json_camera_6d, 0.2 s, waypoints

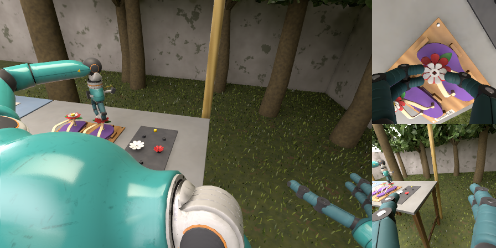R 284 124 406, -20 -44 87, 97 2 23, 126, tips 0 -75 146, 12 74 147, -12 74 147. L -394 -34 938, -6 85 52, 59 46 -67, 32, tips 0 26 130, 12 -23 131, -12 -24 131. Base. Camera 551, 6 -86 -50
{"right": {"position": [0.284, 0.124, 0.406], "rotation": [0.124, -0.897, -0.424, 0.972, 0.024, 0.234], "gripper": 0.126, "thumb": [0.000, -0.075, 0.146], "index": [0.012, 0.074, 0.147], "middle": [-0.012, 0.074, 0.147]}, "left": {"position": [-0.394, -0.034, 0.938], "rotation": [0.807, -0.264, 0.529, 0.588, 0.455, -0.669], "gripper": 0.032, "thumb": [0.000, 0.026, 0.130], "index": [0.012, -0.023, 0.131], "middle": [-0.012, -0.024, 0.131]}, "base": [0.000, 0.000, 0.000]}

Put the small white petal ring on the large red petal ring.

{"right": {"position": [0.284, 0.123, 0.406], "rotation": [0.125, -0.897, -0.424, 0.972, 0.024, 0.235], "gripper": 0.126, "thumb": [0.000, -0.075, 0.146], "index": [0.012, 0.074, 0.147], "middle": [-0.012, 0.074, 0.147]}, "left": {"position": [-0.395, -0.028, 0.940], "rotation": [0.806, -0.263, 0.530, 0.588, 0.455, -0.669], "gripper": 0.017, "thumb": [0.000, 0.023, 0.128], "index": [0.012, -0.022, 0.130], "middle": [-0.012, -0.023, 0.130]}, "base": [0.000, 0.000, 0.000]}
